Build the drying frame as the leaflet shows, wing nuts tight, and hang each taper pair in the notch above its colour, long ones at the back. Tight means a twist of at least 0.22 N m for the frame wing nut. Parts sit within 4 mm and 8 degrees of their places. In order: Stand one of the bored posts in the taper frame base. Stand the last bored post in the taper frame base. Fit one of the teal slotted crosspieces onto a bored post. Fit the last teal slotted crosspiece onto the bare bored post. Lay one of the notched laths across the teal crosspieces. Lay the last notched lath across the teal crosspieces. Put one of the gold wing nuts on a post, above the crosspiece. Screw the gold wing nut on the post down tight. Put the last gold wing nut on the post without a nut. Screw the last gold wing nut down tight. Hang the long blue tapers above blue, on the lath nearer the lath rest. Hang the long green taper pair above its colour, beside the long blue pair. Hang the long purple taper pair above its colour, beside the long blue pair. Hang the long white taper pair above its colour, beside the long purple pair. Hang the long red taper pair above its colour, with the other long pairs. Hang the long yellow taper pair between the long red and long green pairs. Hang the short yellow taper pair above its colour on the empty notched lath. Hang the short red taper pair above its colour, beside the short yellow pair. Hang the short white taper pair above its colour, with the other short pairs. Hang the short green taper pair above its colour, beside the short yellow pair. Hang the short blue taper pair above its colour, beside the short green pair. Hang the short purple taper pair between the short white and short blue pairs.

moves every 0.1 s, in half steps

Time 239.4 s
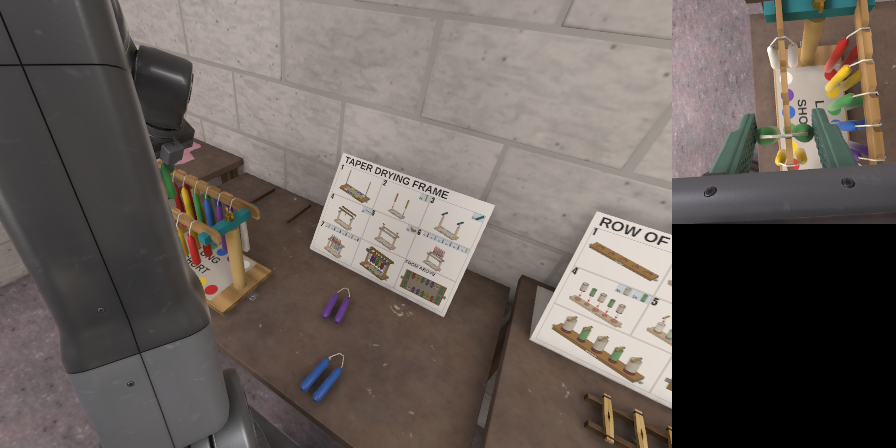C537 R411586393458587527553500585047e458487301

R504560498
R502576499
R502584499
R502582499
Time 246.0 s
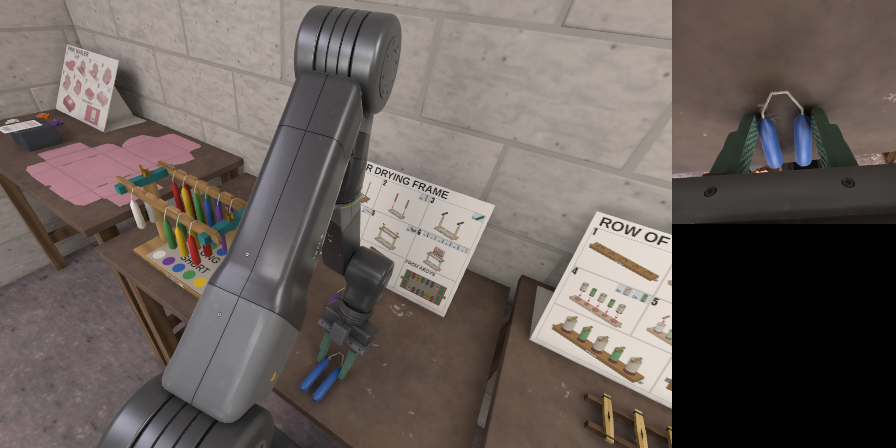C537 R508662335474590466580500440047e503518349

hold
hold
hold
R499478498504500498496
R500452500507500496509
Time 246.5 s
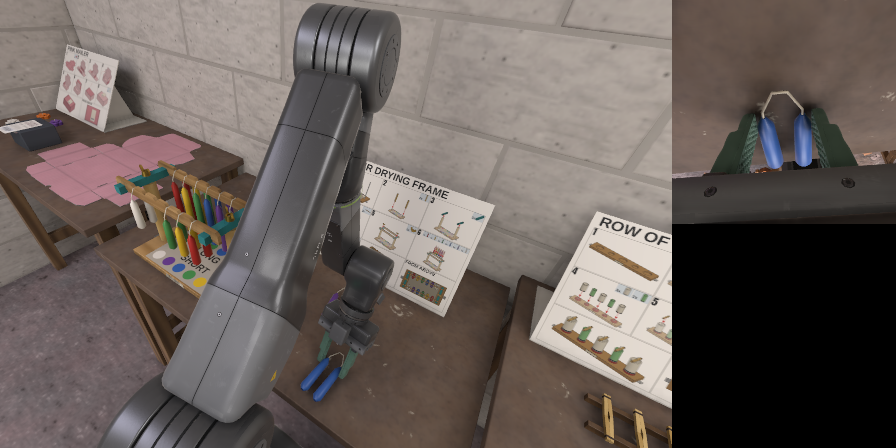C537 R508661335475591466580500440047e502516347

R500424500508500493500
R499406503510498493500
R483398511512490493500
R464400522512482493500
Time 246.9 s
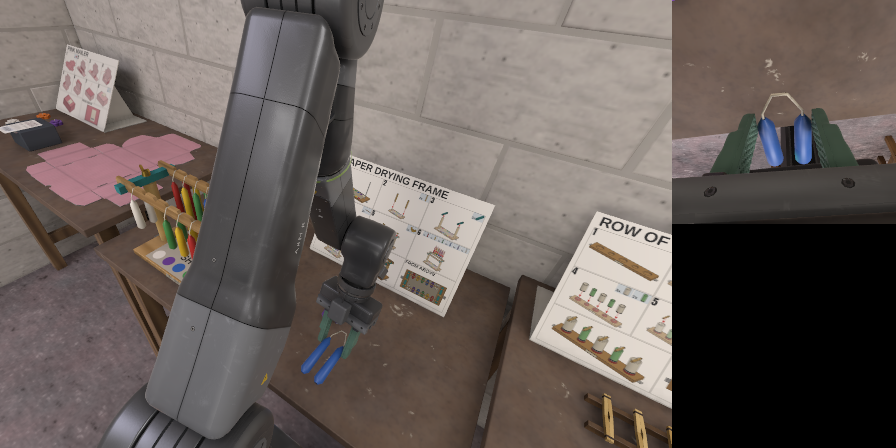C537 R507641336481595474582501442047e492499329

R446404534512474493500
R433408541513470495500
R429412541516468496500
R430412542516466496500
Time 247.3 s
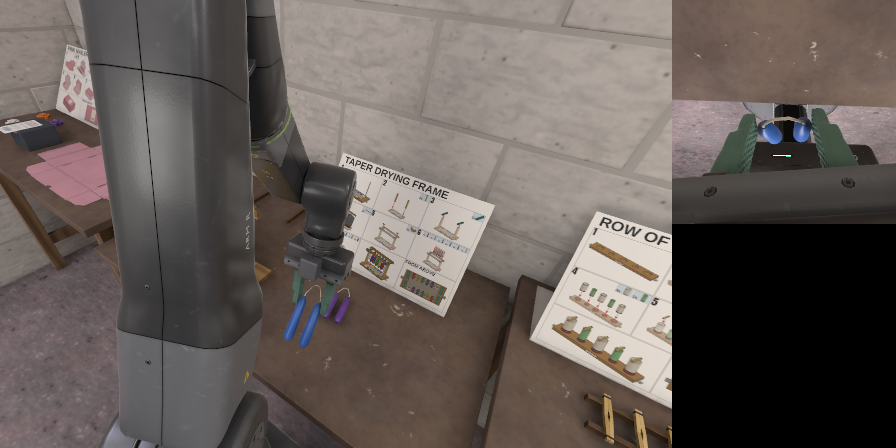C537 R494620345491598481592501462047e476487307

R431410544513466495500
R429410545514468497500
R428412543515468499500
R428412543515466499500
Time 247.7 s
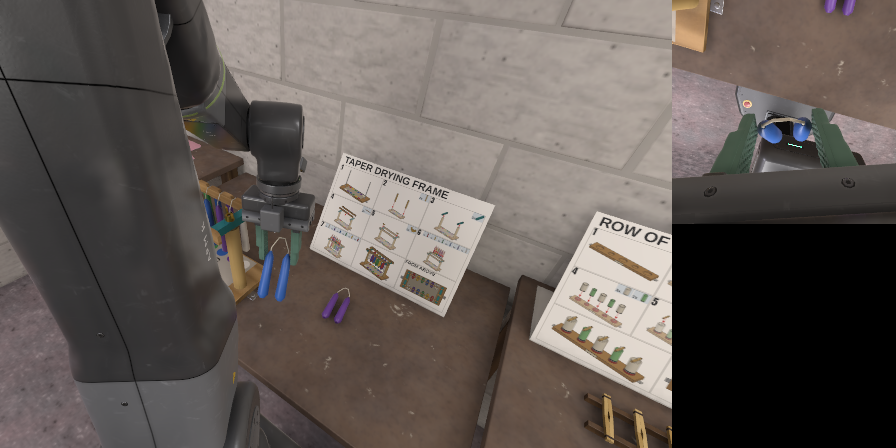C537 R478600355498600491599500486047e470483288

R427412546515466499500
R425412547516466500500
R418422551518462504500
R411438555519456506500
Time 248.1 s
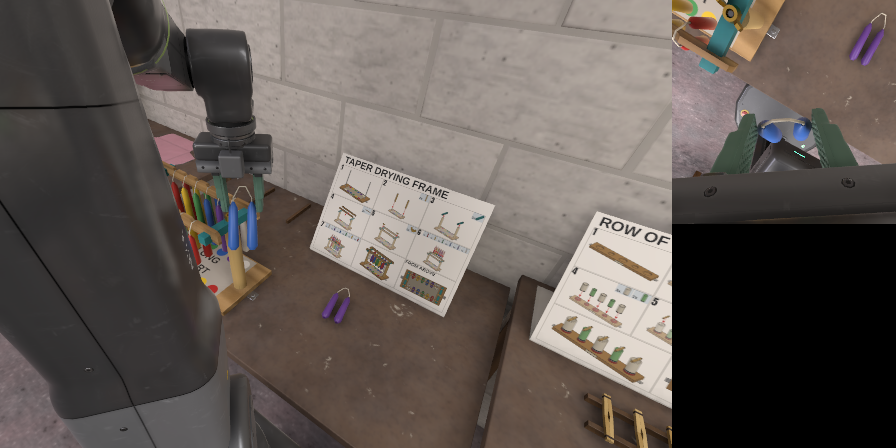C537 R461581365500600504599500514047e470483280

R401460560520452507500
R394480564523450508500
R389496564522450511500
R388504562521452514500
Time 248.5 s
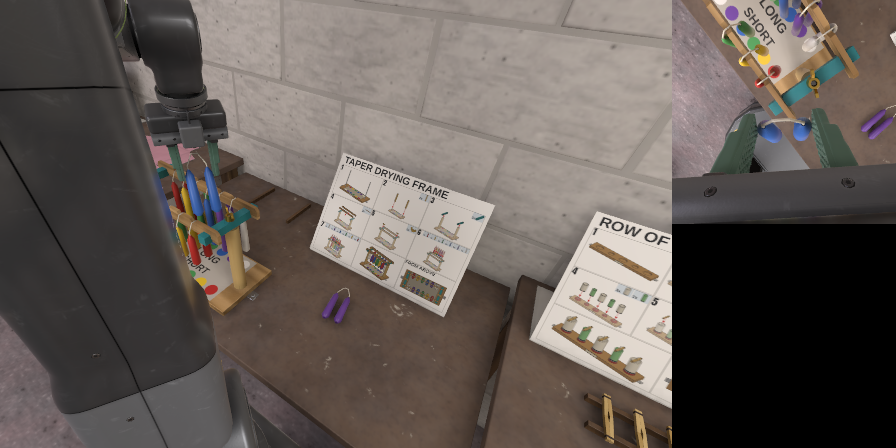C537 R441575377492598516589500545047e466483286

R388512562517454516500
R390518562515454515500
R401524556515458515500
R415526546512464514500
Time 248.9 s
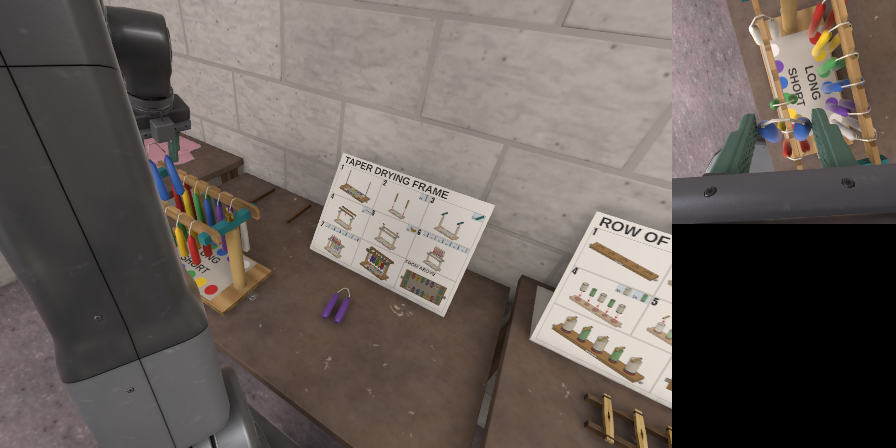C537 R414579392473594523565500576047e458486299

R440522532508474511500
R461516521507484508500
R482508509503492505500
hold
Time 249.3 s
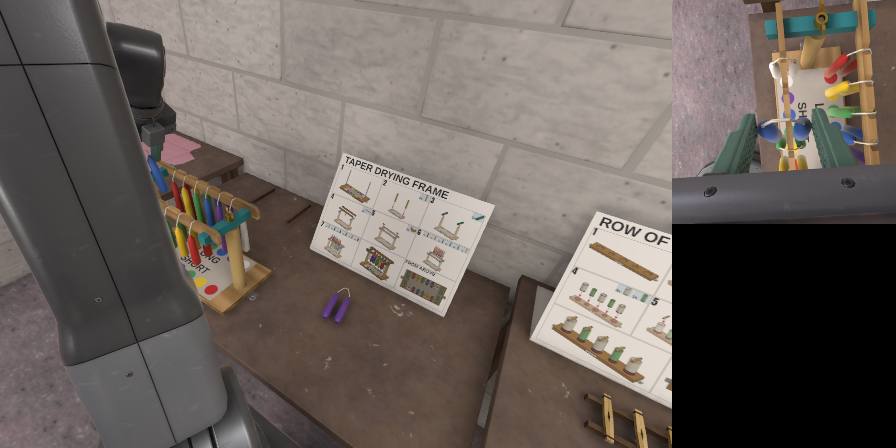C537 R404582397465591523554500584047e453488305

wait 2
R502500499
hold
R504500498
R504500500
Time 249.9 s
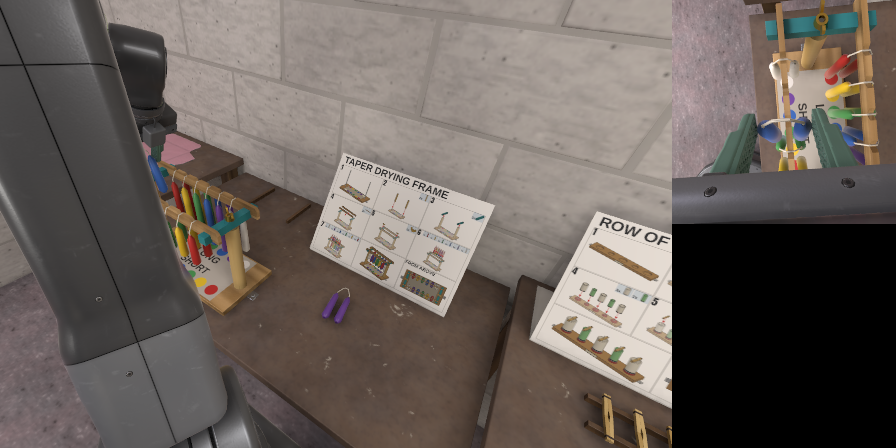C537 R404583397464591522554500584047e453488305

hold
hold
hold
R503498496507500512507
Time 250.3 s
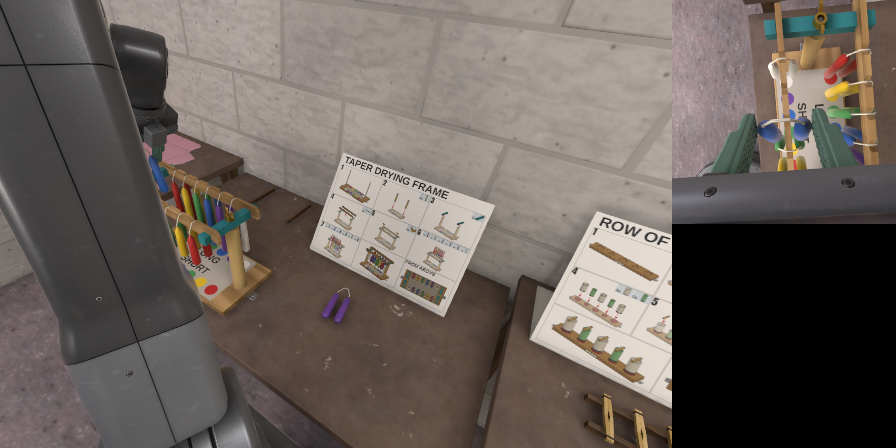C537 R404583398463590523554500584047e453488306

R503500496511500521500
R505510497511500517500
R504528498507500508500
R502552499502500504500
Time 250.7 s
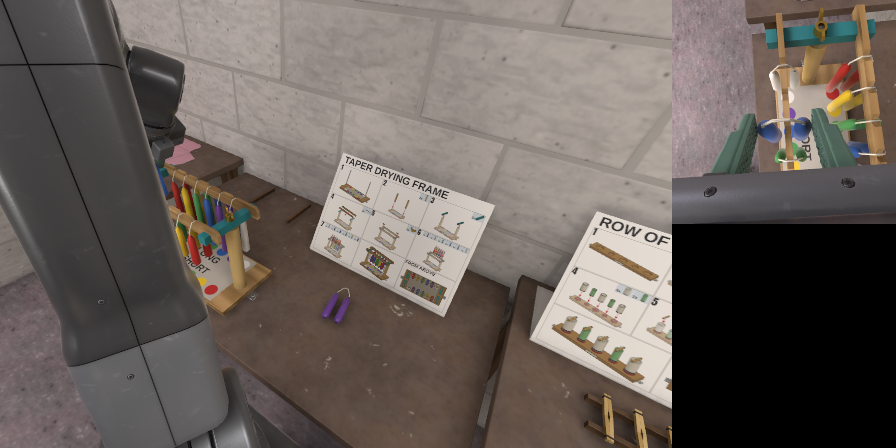C537 R404588397454584529554500584047e455488304

R502574499
R502586499
R501588497
R503576496
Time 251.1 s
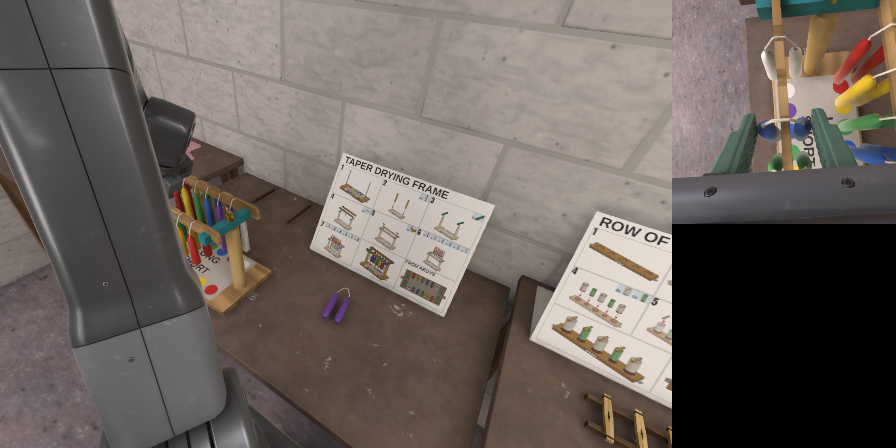C537 R404607397454584528554501584047e451492314

R504560498
R504540498
R502524499500500500510
R501512497
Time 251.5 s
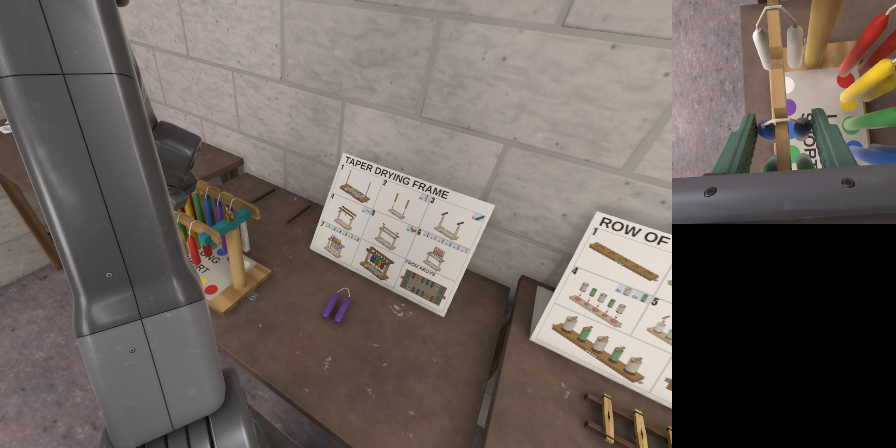C537 R404615397454584528554501584047e448495320

hold
hold
R502498499
hold
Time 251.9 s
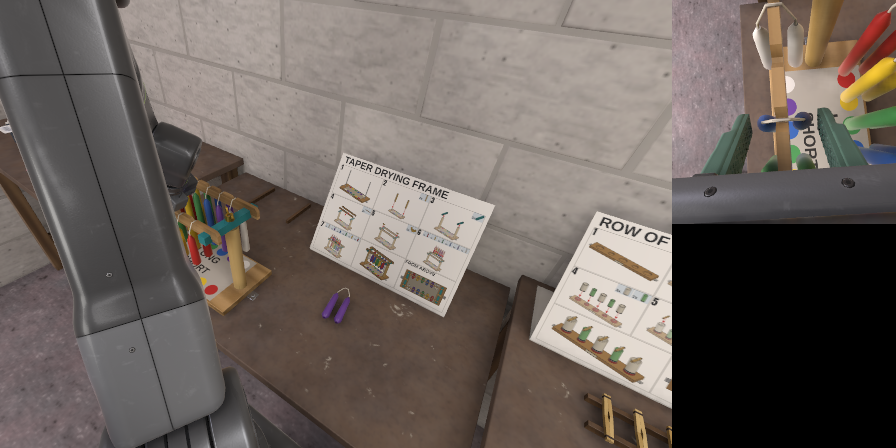C537 R405615397454584528554501584057e448495320

hold
hold
hold
hold
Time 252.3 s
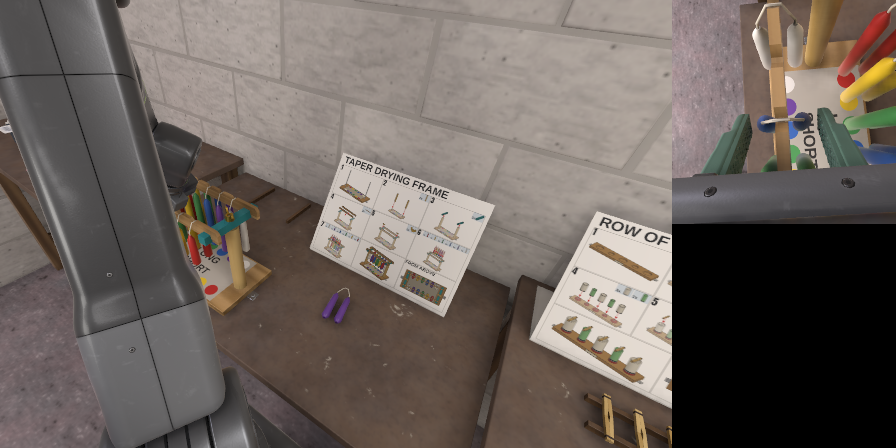C537 R405615397454584528554501584057e448495320

R501496497
hold
hold
hold
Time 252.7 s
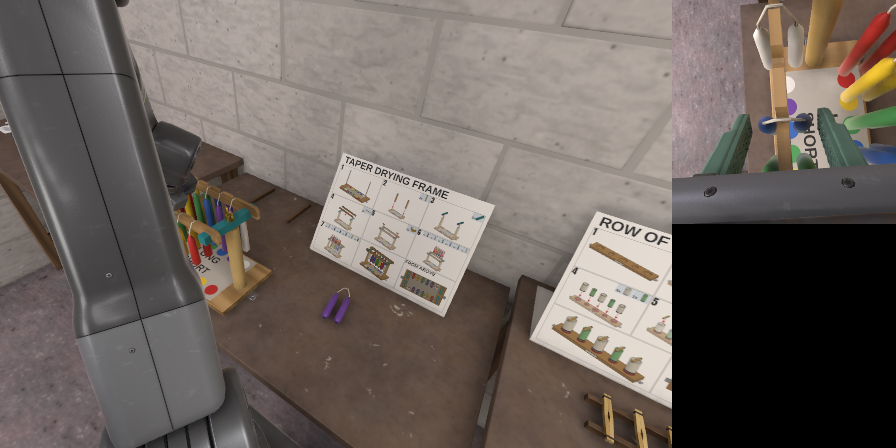C537 R404615397454584528554501584057e448495320

hold
R502478499
R502454499
R508436498500502500500
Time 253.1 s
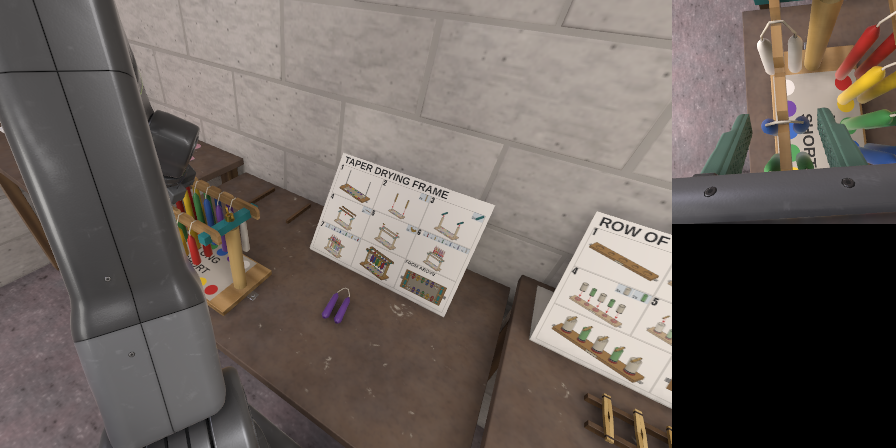C537 R405608397454584529554501584057e449493317

R519432497498506496500
R546442496493516490500
R574458494488526486500
R601472493483536482500
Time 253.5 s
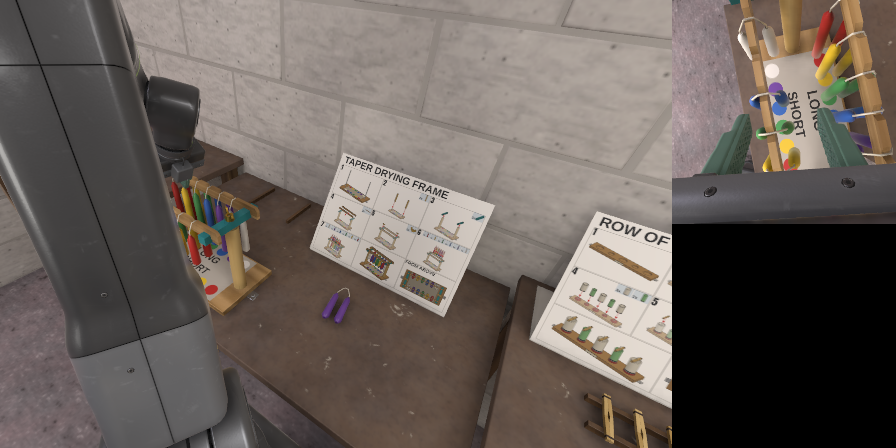C537 R417597396465589529566502575057e455489308

R618478491479542477500
R626482489474544478500
R628488488472546478500
R627496486473544480500
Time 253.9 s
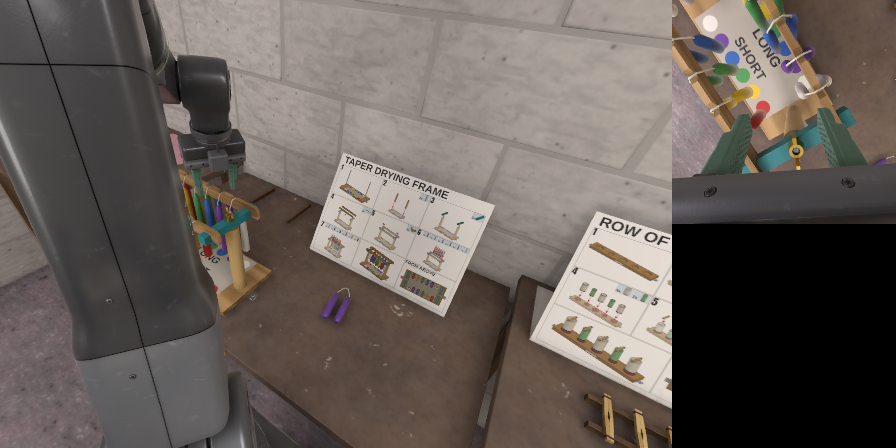C537 R444593394488598518587502548057e460487305

R624502485474540485500
R624506485471542488500
R621510485469544489500
R614526484470540491500
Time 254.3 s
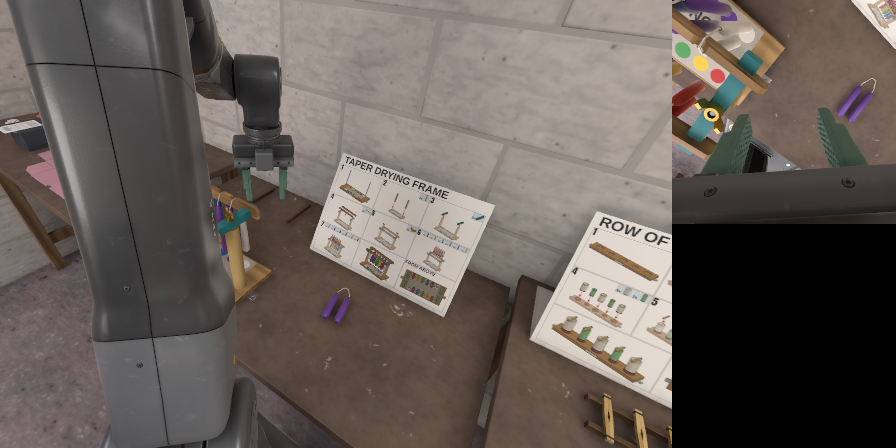C537 R471595391499600498598501518057e465489311

R606544486472536495500
R593566486477532499500
R582582488480528501500
R575590487480526501500
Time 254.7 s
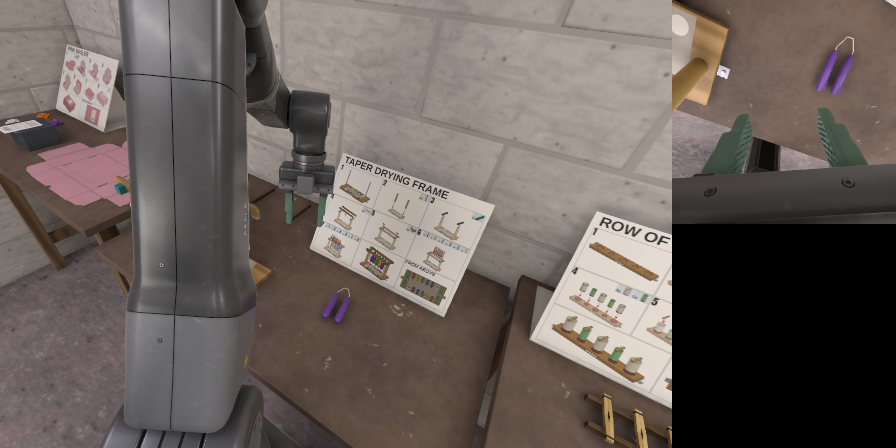C537 R489608388497598483600502497057e472495326

R571592489480526501500
R571590489480526501500
R571590489480526501500
R571588489480526501500
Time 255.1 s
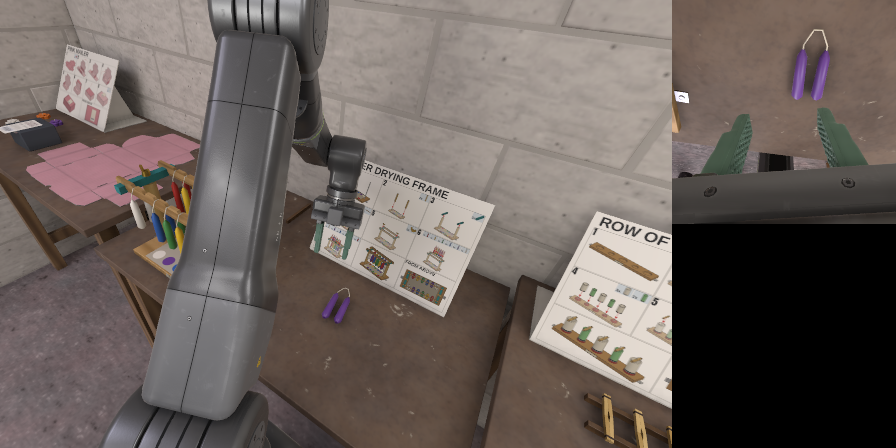C537 R505629386490595469597502476057e483508344

R564588488483524502500
R544586485489518501500
R523582483493510499500
R507564487497504499500
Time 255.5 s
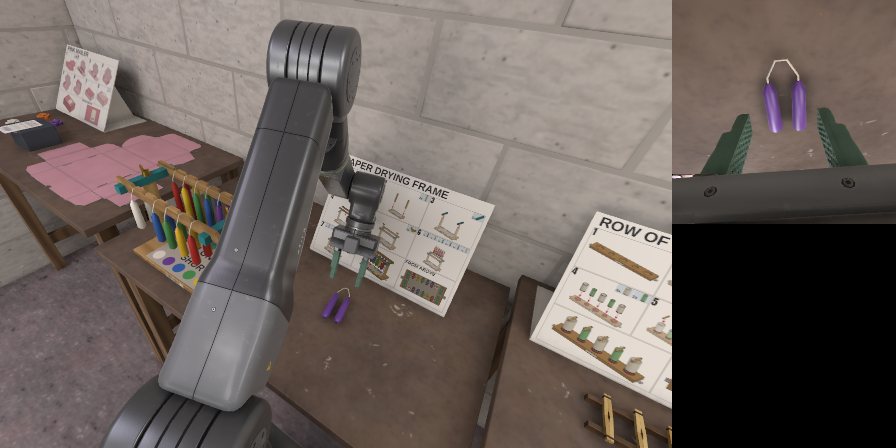C537 R515648383484591461593500463057e493523356

R499544489
R498520492
hold
hold
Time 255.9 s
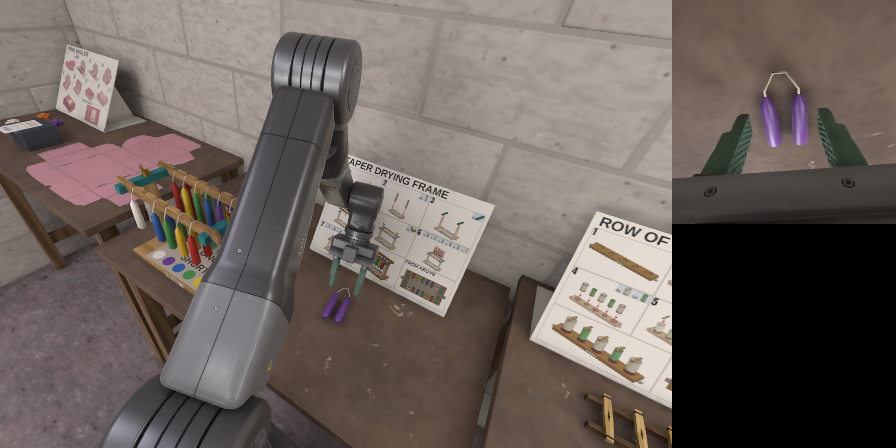C537 R515654382484591461593500462057e494526359

R499518494
R497536490
R498536492
R497524495
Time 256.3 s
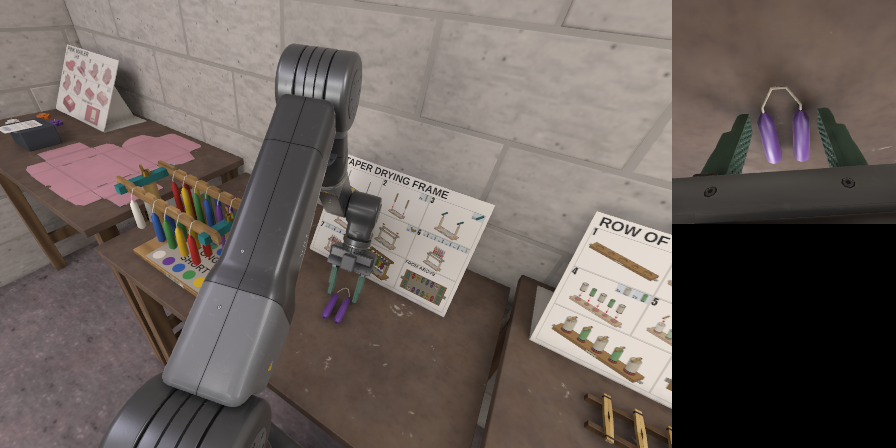C537 R514661381484591461593500462057e495530361

R497512495
hold
hold
R502498499500500500488
hold
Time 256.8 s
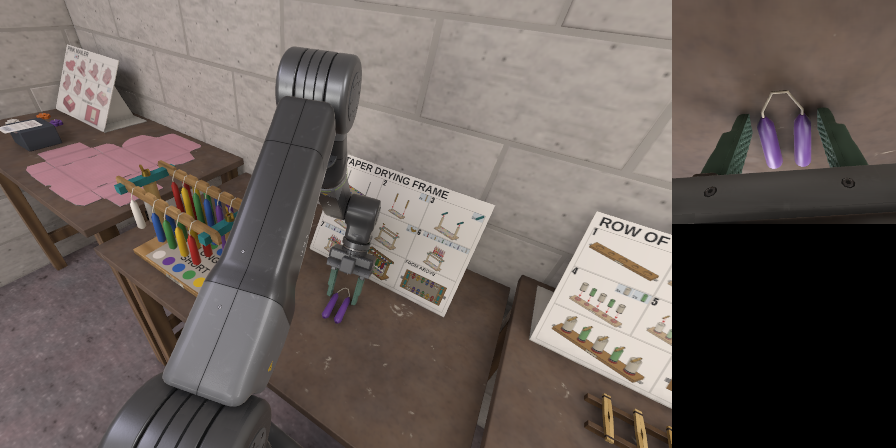C537 R514662381484591461593500462057e495531362

hold
R499498498
hold
hold
R499478498502500499496
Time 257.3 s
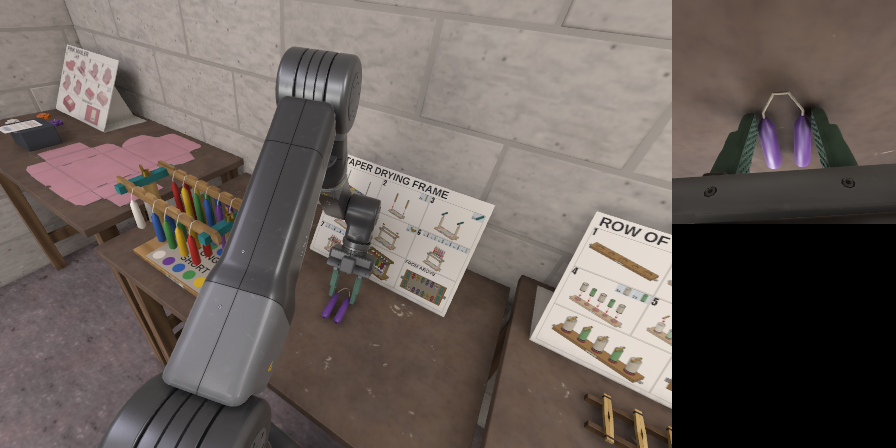C537 R514661381484591461593500462046e495531362

R500454500505500497509
R500428500510500497500
R498410501512498496500
R488398502512494496500
